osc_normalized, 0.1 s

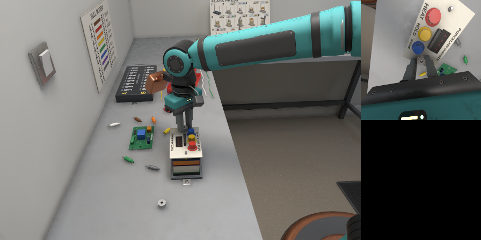R 658 -43 901, 0 0 -100, 48 88 0, 23. Base. Camera 422 576 1372, 31 -77 -56, -94 -35 -4

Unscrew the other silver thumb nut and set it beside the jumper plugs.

[0.000, 0.000, 0.000, 0.000, 0.000, 0.000, 0.36, 0.000, 0.000, 0.000]
